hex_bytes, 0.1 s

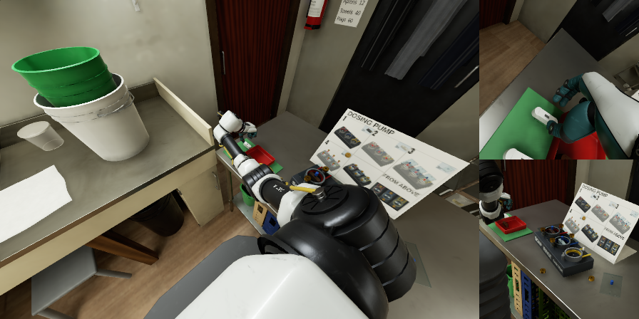R 39 605 656, 7 100 6, 73 -9 68, 33, tips 15 23 124, 23 71 126, 7 70 125, -10 40 66, -21 40 59. Base. Head -40 50. Camera 682, 0 77 64, 100 0 0

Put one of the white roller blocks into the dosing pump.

7F480B87681880E81DA83800800800800800800800800800800800800800800800800800800800800
